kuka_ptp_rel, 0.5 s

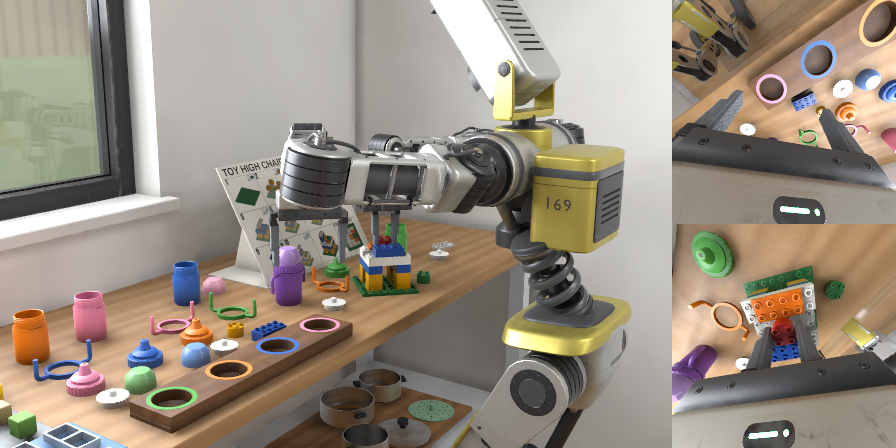R joints 81 31 -81 110 -97 96 121, 393 -83 109, 0 0 -100, -68 -73 0, 31. L joints 125 78 -116 133 -80 91 10, 309 291 170, 1 0 -100, 69 73 0, 107. Torso joints 376. Base. Camera -529 1320 545, 59 -78 -23, -80 -60 0

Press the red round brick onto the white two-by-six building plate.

R: PTP_REL {A1 -1.07, A2 -0.29, A3 -0.86, A4 0.02, A5 -1.34, A6 -0.97, A7 0.30}
R: GRIP(20.6)
